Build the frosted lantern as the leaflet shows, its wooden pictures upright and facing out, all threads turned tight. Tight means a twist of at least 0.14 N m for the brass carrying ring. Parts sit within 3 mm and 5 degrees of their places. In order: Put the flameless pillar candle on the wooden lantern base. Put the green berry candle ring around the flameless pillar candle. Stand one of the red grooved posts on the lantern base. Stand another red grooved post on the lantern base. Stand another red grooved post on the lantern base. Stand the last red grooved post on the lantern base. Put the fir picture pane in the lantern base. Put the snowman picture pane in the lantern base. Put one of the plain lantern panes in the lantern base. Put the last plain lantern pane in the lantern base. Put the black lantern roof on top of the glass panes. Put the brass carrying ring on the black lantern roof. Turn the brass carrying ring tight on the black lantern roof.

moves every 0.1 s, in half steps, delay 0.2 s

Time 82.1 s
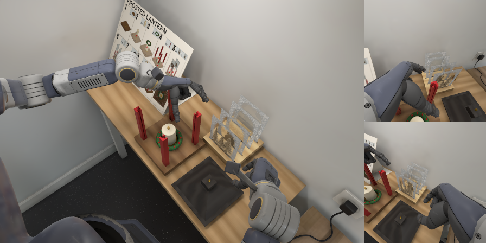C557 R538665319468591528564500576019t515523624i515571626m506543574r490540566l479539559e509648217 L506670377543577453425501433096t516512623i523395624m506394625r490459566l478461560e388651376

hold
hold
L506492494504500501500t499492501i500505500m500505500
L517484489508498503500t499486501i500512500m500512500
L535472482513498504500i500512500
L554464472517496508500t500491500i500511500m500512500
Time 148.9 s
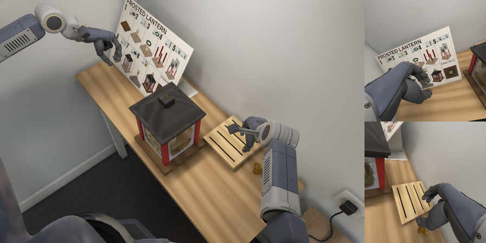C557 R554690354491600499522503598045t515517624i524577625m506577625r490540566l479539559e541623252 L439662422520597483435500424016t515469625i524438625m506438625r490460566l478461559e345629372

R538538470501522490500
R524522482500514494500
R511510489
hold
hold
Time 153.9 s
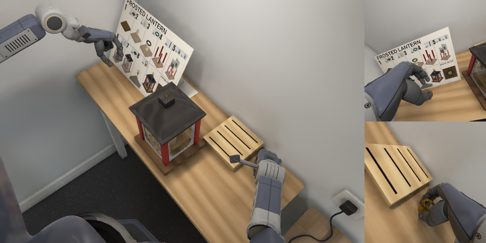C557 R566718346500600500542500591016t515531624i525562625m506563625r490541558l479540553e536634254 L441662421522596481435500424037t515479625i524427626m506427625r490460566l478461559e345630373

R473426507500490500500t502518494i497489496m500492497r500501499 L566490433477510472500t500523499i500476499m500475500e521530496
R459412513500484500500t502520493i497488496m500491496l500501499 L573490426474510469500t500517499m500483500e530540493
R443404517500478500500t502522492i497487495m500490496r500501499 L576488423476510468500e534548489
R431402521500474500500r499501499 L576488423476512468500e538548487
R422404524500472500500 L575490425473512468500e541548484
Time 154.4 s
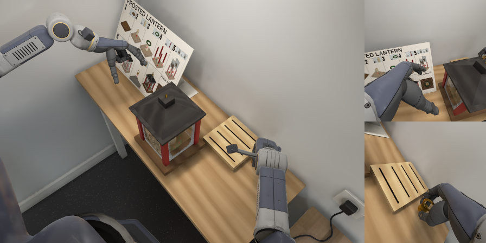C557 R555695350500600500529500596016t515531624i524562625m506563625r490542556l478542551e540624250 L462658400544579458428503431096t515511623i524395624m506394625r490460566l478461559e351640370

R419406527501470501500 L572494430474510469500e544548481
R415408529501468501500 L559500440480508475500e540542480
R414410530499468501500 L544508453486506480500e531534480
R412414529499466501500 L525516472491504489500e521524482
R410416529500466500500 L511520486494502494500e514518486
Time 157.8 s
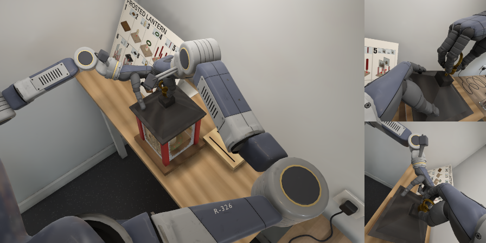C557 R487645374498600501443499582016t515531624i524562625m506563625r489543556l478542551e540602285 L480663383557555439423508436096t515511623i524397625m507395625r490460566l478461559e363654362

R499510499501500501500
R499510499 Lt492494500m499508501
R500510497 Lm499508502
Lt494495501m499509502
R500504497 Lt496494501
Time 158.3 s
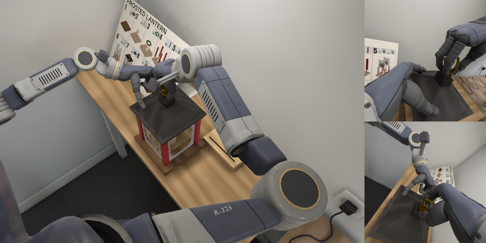C557 R487648374497600501443497582016t515531624i524561625m505562625r489543556l478542551e540604284 L480663383557555439423508436096t515510623i524397625m507395625r490460566l478461559e363655362

R500500500 L499500499500500500500t497494501
hold
L500500497m498508501
R500500497
hold
Lt498495501
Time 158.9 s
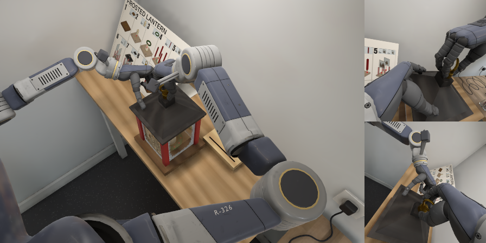C557 R487648374497600501443497582016t515531624i524561625m505562625r489543556l478542551e540604284 L480662383557555439424508436096t515510623i524397625m506396626r490460566l478461559e363655362

Lm499507500
hold
hold
hold
hold
Lm500506501
Lm500506500
hold
hold
Lm499505501
Lt497496500
hold
Lm499505501
hold
hold
hold
Lm499505501
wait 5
Rt501522493
Lm499504500
hold
hold
hold
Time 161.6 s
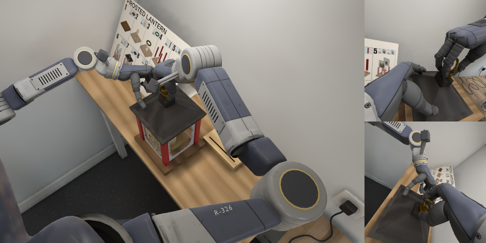C557 R487648374497600501443497582016t514531624i524561625m505562625r489543556l478542551e540604284 L479662383557555439424508436096t515509623i524397625m506396625r490460566l478461559e363655362

hold
R499500499500516500500
R499500499500534500500
R500500497500554500500
R500500497500568500500t504522492m501491496
R500500497500576500500
R499500499500580500500e483466537
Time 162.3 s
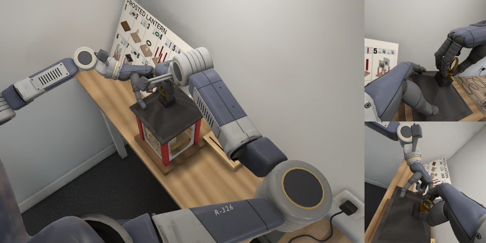C557 R487648374498600502470498595016t513531624i524561625m506563625r489543556l478542551e540598284 L480662383557555439424508436096t515509623i524397625m506396625r490460566l478461559e363655362

R500500500500580500500 Lm498504501
R500500500500580500500t506521493
R499500499500580500500e461490565
R499500499500578500500
R499498499500564500500
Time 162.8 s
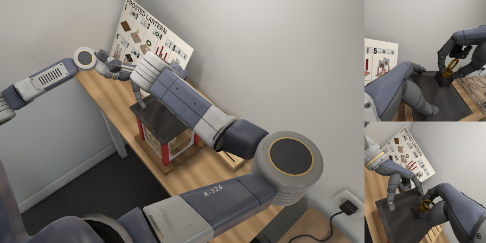C557 R487648374500600503542498591016t513531624i524561625m507563625r489543556l478542551e533592297 L480662383557555439424508436096t515508623i524397625m506396625r490460566l478461559e363655362

R499498499500548500500e466496540
R500500497500528500500 Lm499504501e501500504
hold
hold
hold
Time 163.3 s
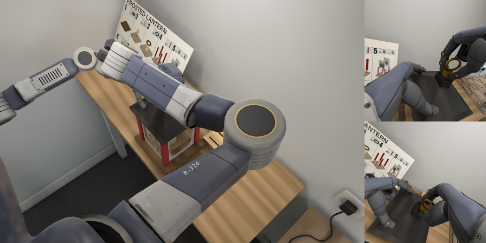C557 R487648374501600503577497564016t514531624i524561625m507563625r489543556l478542551e526591306 L479662383557555439423508436096t515509623i524397625m506396626r490460566l478461559e363654362

hold
hold
hold
Rt506522492i497486495m499491496
hold
Lm499504500
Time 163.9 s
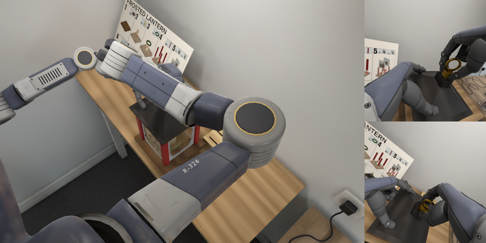C557 R487648374501600503577497564016t515531624i524561625m506563625r489543556l478542551e526591306 L479662383557555439424508436096t515508623i524397625m506396626r490460566l478461559e363654362

hold
Lm500504500
hold
hold
hold
hold
hold
hold
Rt503521493
hold
Lm499503501
hold
hold
Lm498503500
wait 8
Rt503519494i498487495m500493497
Rt501508498i499495498m500497499
Rt500499500i500501500m500501500 Lm499504501
Rt500498500i500502500m500502500
Rt500497500i500503500m500503500
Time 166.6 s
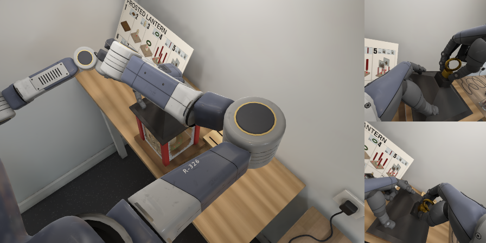C557 R487648374501600503577497564017t515530624i524562625m506563625r489543556l478542551e526591306 L479662383557555439423508436096t515508623i524397625m506396625r490460566l478461559e363654362

Rt500496500i500504500m500504500
Rt500490500i500512500m500511500r500500503l500499503
Rt500489500i500512500m500511500r500499504
Rt500492500r500498507l501498506
Rl501499504
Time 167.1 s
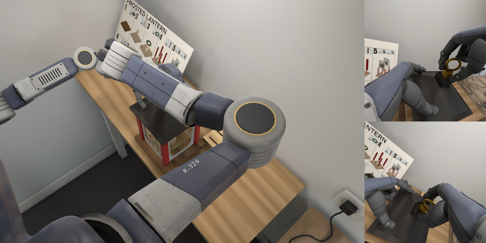C557 R487648374501600503577497564034t515522624i524571625m506572625r489542557l478541552e526591306 L479662383557555439424508436096t515508623i524397625m506396625r490460566l478461559e363654362

Rr500501504l500500503 Lm500503500
Rr500500502l500500502
Rr500500502
R503490500493500507500
R504480501483500517500l501500501
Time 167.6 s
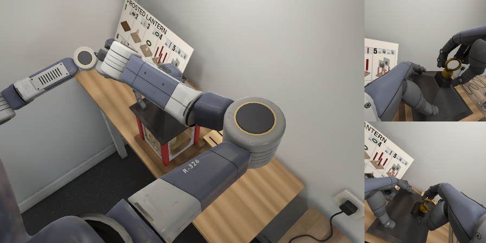C557 R487648374501600503577497564045t515517624i524577625m506577625r490541564l478540558e526591306 L479662383557555439424508436096t515508623i524397625m507396625r490460566l478461559e363654362

R507476501480500523500r500499501
R506476503480500523500
R504482516484500516500l500500501 Lm499503501
R504492533
R509498537
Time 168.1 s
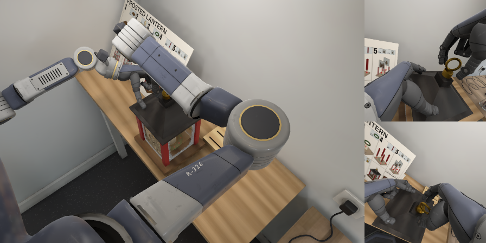C557 R488643376484598487575521562045t515517624i524577625m506577625r490540566l479540559e526591306 L480662383557555439424508436096t515508623i524397625m507396625r490460566l478461559e363654362

R513500532
R521500521 Lm498504501
R530500513
R535500498503500500500
R535500487t500503500
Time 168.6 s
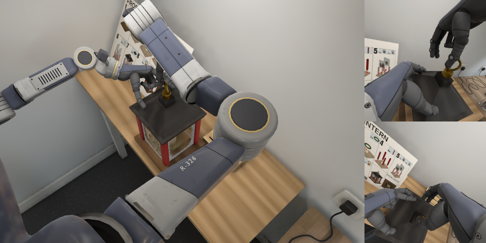C557 R491643384484598486575522562047t515514625i524577625m506577625r490540566l478540560e524592308 L479662383557555439424508436096t515508623i524397625m506395626r490460566l478461559e363654362

R528500477t499504499e523494474 Lm499505500
R518500467t497505499
R504498462
R491500463t495501500
R477500472t496498500
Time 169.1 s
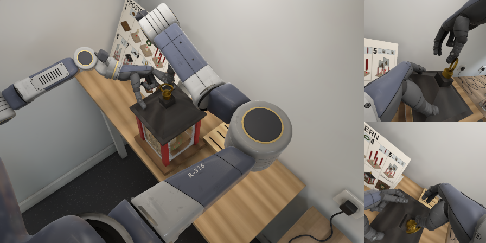C557 R498643380484598487575521562043t517519624i524577625m506577625r490540566l478540560e529591302 L480662383557555439423508436096t516509623i524397625m507397625r490460566l478461559e363655362

R469500480t498497501 Lm498503500
R465500493t499495501
R465500507t501494501
R472500520t502494501
R482498527
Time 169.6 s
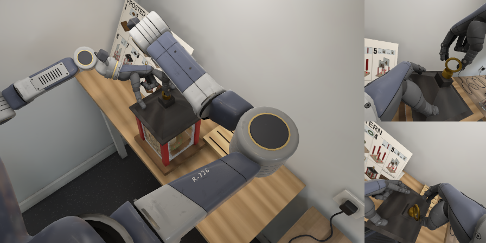C557 R492643375484598487575521562042t512520624i524577625m506577625r490540566l478540560e528592304 L479662383557555439423508436096t515509623i524397625m506397625r490460566l478461559e363655362

R496498530t504496500 Lm499503501
R509498531t505498500e486494514
R521500524t505501500
R530500515t505503500
R534500503t503505500 Lm500504501
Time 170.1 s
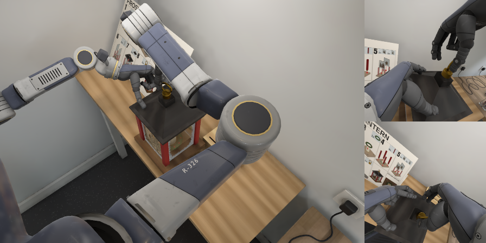C557 R490643383484598487575521563050t514511625i524577625m506577625r490540566l478540560e524591308 L479662383557555439424508436096t515508623i524397625m506395625r490460566l478461559e363654362

R535498490t502507500
R528498477 Lm499505501
R521500467t498508499
R508500463t496506499
R494500460t494503499e513496484 Lm499505500
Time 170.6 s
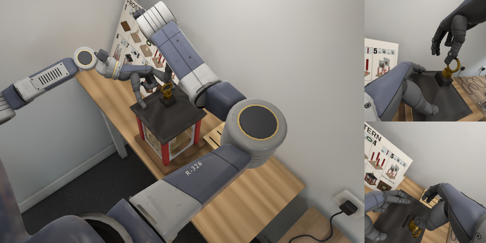C557 R497643382484598487575521563046t521516625i524577625m506577625r490540566l478540560e528592304 L480662383557555439423508436096t516508623i524397625m507395626r490460566l478461559e363655362

R480500469t494499500e507492490
R472500477t495497500
R465500490t497495501
R465500504t499494501 Lm498503501
R470500518t501493501
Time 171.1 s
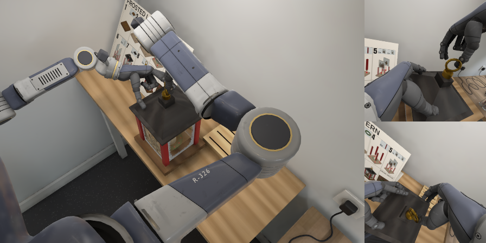C557 R494643375484598487575521562039t513523623i524577625m506577625r490540566l478540560e529591302 L479662383557555439423508436096t516509623i524397625m507397625r490460566l478461559e363655362

R479500527t502494501
R493500530t504495500 Lm499503500
R509498528t505497500
R510498518t506500500
hold
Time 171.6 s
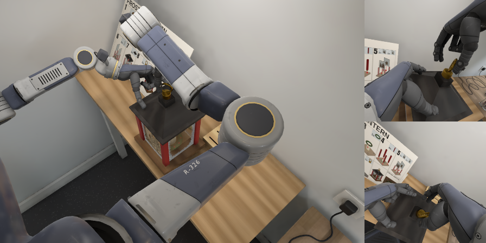C557 R489643381484598486575521563048t511513624i524577625m506577625r490540566l478540560e524592308 L479662383557555439424508436096t515508623i524397625m506396625r490460566l478461559e363655362

Rt504504500
R503500497t502505500
Rt502506500
Rt501507500
Rt500507500
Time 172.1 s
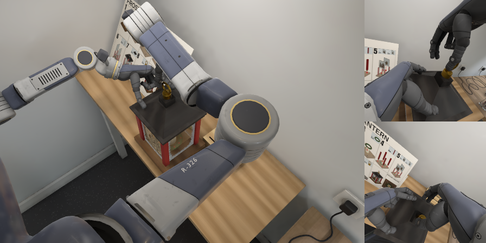C557 R490643383484598487575521563049t517513625i524577625m506577625r490540566l478540560e524592308 L479662383557555439424508436096t515508623i524397625m506395625r490460566l478461559e363655362

Lm499505501
Rt499505499
Rt498505499
hold
hold
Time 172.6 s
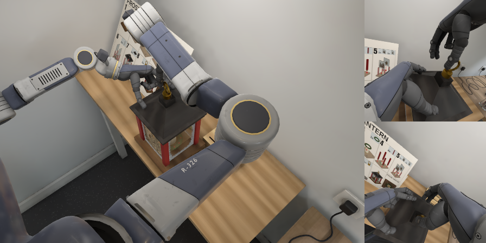C557 R490643383484598487575521563045t517517624i524577625m506577625r490540566l478540560e524592308 L479662383557555439424508436096t515508623i524397625m506396625r490460566l478461559e363655362

Rt498502500
hold
hold
hold
Rt498502500 Lm500505501
hold
Rt498501500
Lm499506501
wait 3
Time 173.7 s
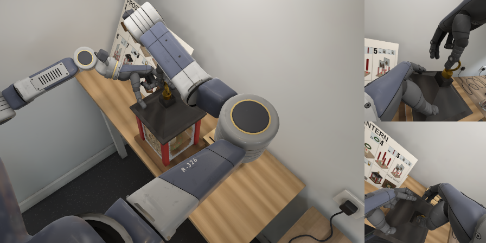C557 R490643383484598487575521562044t515517625i524577625m506577625r490540566l478540560e524592308 L479662383557555439424508436096t516508623i524397625m507396626r490460566l478461559e363655362

Lm498505500
Rt499501499
hold
hold
hold
R500498497
hold
Rt499501500
hold
Lm499505501
hold
hold
Rt499501501
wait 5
Rt499501499
hold
hold
hold
hold
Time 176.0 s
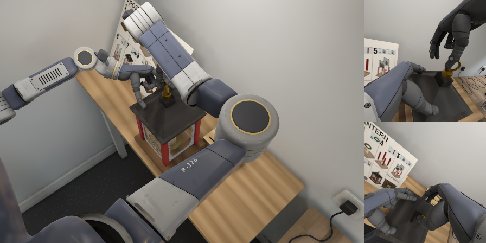C557 R490643383484598487575521562045t515517624i524577625m506577625r490540566l478540560e524592308 L479662383557555439424508436096t515508623i524397625m506396625r490460566l478461559e363655362

Rt500502500
R504498499
R517498506
R528500508
R534500500e510494490
R531498489
R525498474
R515500465t497503499
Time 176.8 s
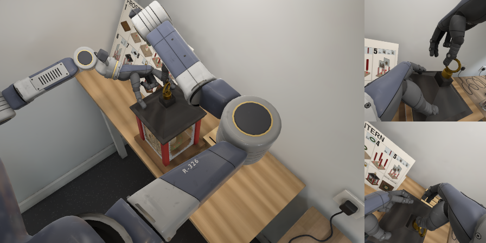C557 R495643384484598487575521562046t516516625i524577625m506577625r490540566l478540560e526591306 L480662383557555439424508436096t516508623i524397625m506396625r490460566l478461559e363655362

R501500462
R489500466t496499500
R476500473t497496500
R469500483t499495501
R465500496t500494501 Lm498503500
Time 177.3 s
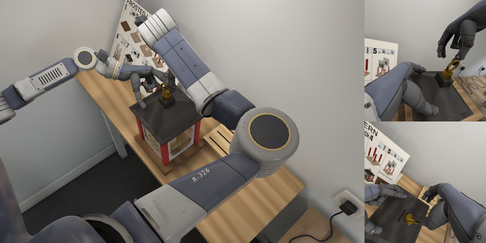C557 R496643375484598487575521562040t513522624i524577625m506577625r490540566l478540560e530592301 L479662383557555439423508436096t516509623i524397625m507397626r490460566l478461559e363655362

R466500509t501494501
R473500518t502494501e479494524
R485498527t503495500
R497498531t504497500
R510500530t505500500
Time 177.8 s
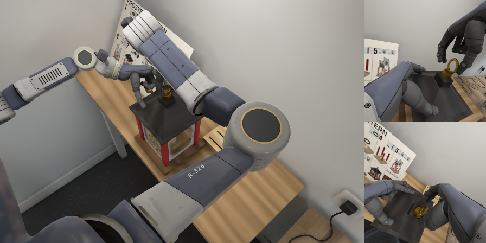C557 R489644378484598487575521563047t511515624i524577625m506577625r490540566l478540560e526591306 L479662383557555439423508436096t515508623i524397625m506396625r490460566l478461559e363654362

R524500524t505503500
R531500514t504504500 Lm500504501
R534498500t503506500
R532498487t501507500
R527500476t499508500
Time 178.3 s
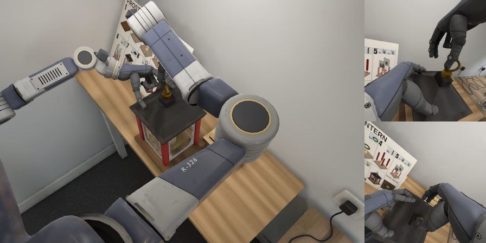C557 R493644384484598487575521563051t517511624i524577625m506577625r490540566l478540560e525592307 L479662383557555439424508436096t515508623i524397625m506395625r490460566l478461559e363654362

R517500469500492500500t497507500e523498474
R500500469500470500500t496505499e525496469
R482500473500448500500t495502499 Lm498504500
R465500479500438500500t495499500
R453500487500436500500t495496500
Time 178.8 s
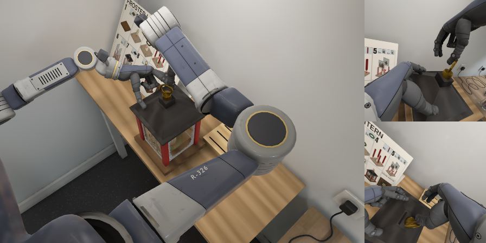C557 R497644379486598485565521573040t518522624i524577625m506577625r490540566l478540560e531592300 L479663383557555439423508436096t516508623i524397625m507397626r490460566l478461559e363654362

R448500499500436500500t497494501e499506501
R451494507500436500500t500493501
R460478506500438500500t502494501
R472464497500438500500t504496500
R479454493500438500500t505499500 Lm499503501
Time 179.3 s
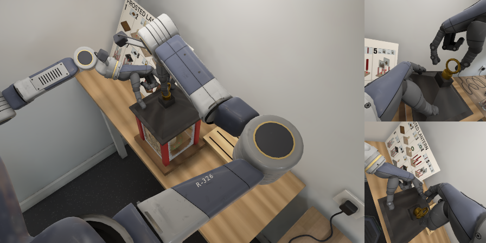C557 R486643378497598479514521597045t510517624i524577625m506577625r490540566l478540560e531595300 L479662383557555439423508436096t515509623i524397625m506397625r490460566l478461559e363655362

R491452489506440503500t503501500e508500489
R520462477525440511500e539530440 Lm499503501
R538484470538446515500t500502500e552564411
R531518477527470510500e530564439
R511548491e507544476
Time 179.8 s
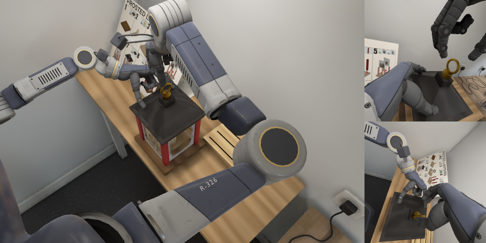C557 R486632375501600496454504589046t515516624i524577625m506577625r490540566l478540560e537601290 L479662383557555439424508436096t516508623i524397625m506396625r490460566l478461559e363654362

R499568499500498500500e499538490
R497568500e497538492 Lm499503500
R499550499e497528494
R500530497e499516496
hold
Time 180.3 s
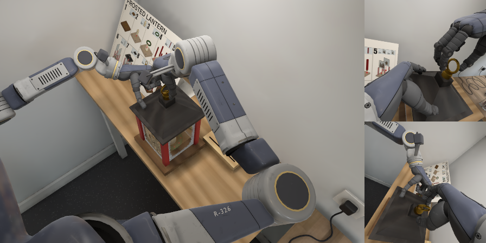C557 R487646375500600500450500587045t515517624i524577625m506577625r490540566l478540560e538611286 L479662383557555439424508436096t516508623i524397625m506396625r490460566l478461559e363655362

R500504497
hold
hold
hold
R500498497
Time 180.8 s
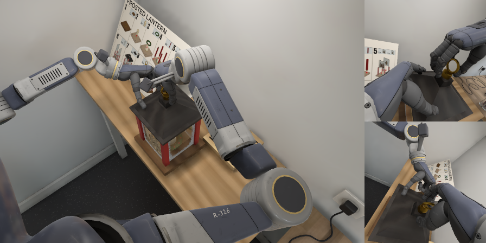C557 R487649374500600500450500587045t515517624i524577625m506577625r490540566l478540560e538612285 L479662383557555439424508436096t516508623i524397625m506396625r490460566l478461559e363654362

hold
hold
hold
Lm499503501
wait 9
Lm499504500
hold
hold
hold
hold
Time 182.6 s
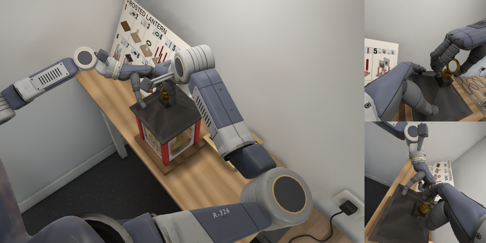C557 R487649374500600500450500587045t515517624i524577625m506577625r490540566l478540560e538612285 L479662383557555439424508436096t516508623i524397625m506396625r490460566l478461559e363654362

hold
hold
Lm499503501
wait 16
Lm499504500
hold
Rt500505500i500495500m501496500
hold
Rt500505500i500495500m500496500
Rt500504500i500495500m500496500
Rt500504500i500495500m500496501
Rt500504500i500495500m500496501
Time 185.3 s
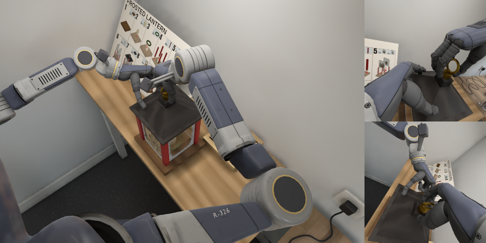C557 R487649374500600500450500587034t515522624i524571625m506572625r490540566l478540560e538612285 L479662383557555439424508436096t516508623i524397625m506396625r490460566l478461559e363654362

Rt500504500i500495500m500495500 Lm500503501
Rt500504500i500495500m500494500
Rt500505500i500495500m500494500
Rt500505500i500495500m500495500
Rt499500500i500495500m500494500
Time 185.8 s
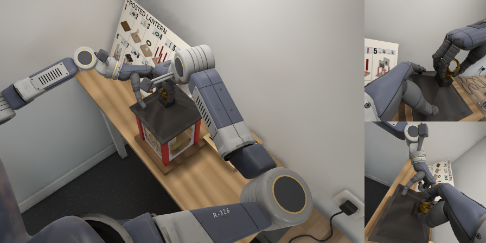C557 R487649374500600500450500587022t515527625i524564625m506565625r490540566l478540560e538612285 L479662383557555439424508436096t516508623i524397625m507396625r490460566l478461559e363654362

Rt500505498i499498499m500497498 Lm499503500
Rt501517495i498493498m499493497r500501498l501500498
Rt503528490i498489495m499489494r500500497
Rt503529489i498487495m499487494l501500497
Ri498486495m500486494r500500497
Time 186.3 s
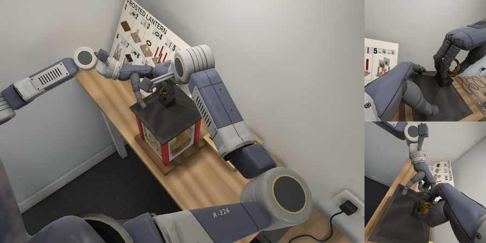C557 R487649374500600500450500587016t515530624i524561625m506562625r490540564l479540558e538612285 L479662383557555439424508436096t516508623i524397625m507396625r490460566l478461559e363654362

R500498497500504500500r500500497l501500498 Lm498503501
R499498499500512500500l501500498
R499498499500522500500r500500497l500500498
R500498497500532500500 Lm499504501
R501498499500538500500i497488495r500501497l500500498
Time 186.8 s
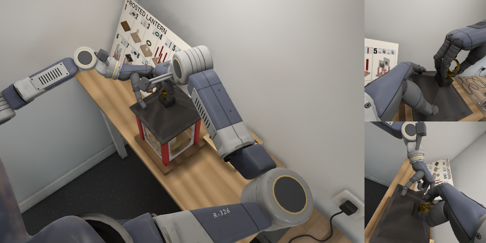C557 R487649374500600500458500591016t515530624i524560625m507563625r490540561l479540555e538611285 L479662383557555439424508436096t515508623i524397625m506396625r490460566l478461559e363654362

R501498499500540500500
R500498497500540500500m498485493r500501498l500501498e497486511 Lm499504500
R500498497500540500500
R501498499500540500500t507527490i498488496m498484493r500501498
R501498499500540500500 Lm499505500
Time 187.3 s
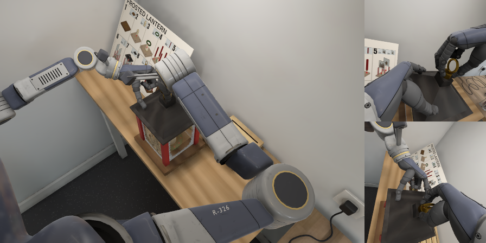C557 R487649374500600500493500600016t511531624i524560625m507563626r490541557l478540552e538609287 L480662383557555439424508436096t515507623i524397625m506395625r490460566l478461559e363654362

R501498499499540499500t510527490r500501499l500501499
R500498497499540499500e489490525
R501498499500540500500t512527490r499502499
R501498499500540500500
R500498497500540500500e482490533 Lm498505501
